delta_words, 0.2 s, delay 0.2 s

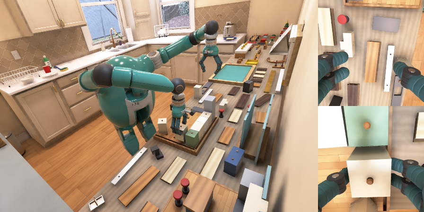R 40 531 654, 1 100 0, -58 0 -82, 43, tips 0 -31 146, 12 29 146, -12 29 146. L 261 359 955, -1 100 0, -81 0 59, 58, tips 0 38 145, 12 -37 147, -12 -37 146. Base. Camera 639, -7 51 86, 99 13 0

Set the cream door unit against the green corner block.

R right 6 down 7 near 4 tipaway 0 close 15t500515497i500489498m500488497 L right 0 open 1t500500500m500500500 B500500500
